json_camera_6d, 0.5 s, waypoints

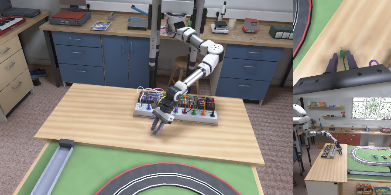R 46 175 1238, -42 87 25, -61 -47 63, 28. Base. Camera 890, 2 -81 -58
{"arm": {"position": [0.046, 0.175, 1.238], "rotation": [-0.670, -0.114, -0.734, -0.613, -0.473, 0.633], "gripper": 0.028}, "base": [0.000, 0.000, 0.000]}

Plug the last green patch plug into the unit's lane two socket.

{"arm": {"position": [0.045, 0.188, 1.246], "rotation": [-0.670, -0.113, -0.734, -0.614, -0.470, 0.634], "gripper": 0.028}, "base": [0.000, 0.000, 0.000]}
